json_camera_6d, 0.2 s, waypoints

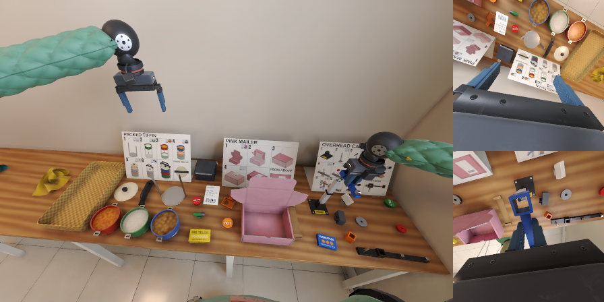R 513 131 683, 0 72 69, 100 5 -5, 17. L -289 -154 595, 0 73 69, -100 5 -5, 110. Base. Camera 865, 0 -72 -69
{"right": {"position": [0.513, 0.131, 0.683], "rotation": [0.072, -0.689, 0.721, 0.997, 0.052, -0.050], "gripper": 0.017}, "left": {"position": [-0.289, -0.154, 0.595], "rotation": [0.069, 0.687, -0.723, -0.998, 0.047, -0.051], "gripper": 0.110}, "base": [0.000, 0.000, 0.000]}

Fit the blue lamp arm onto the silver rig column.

{"right": {"position": [0.507, 0.137, 0.692], "rotation": [0.072, -0.690, 0.720, 0.997, 0.053, -0.049], "gripper": 0.000}, "left": {"position": [-0.288, -0.154, 0.595], "rotation": [0.069, 0.687, -0.724, -0.998, 0.047, -0.050], "gripper": 0.110}, "base": [0.000, 0.000, 0.000]}
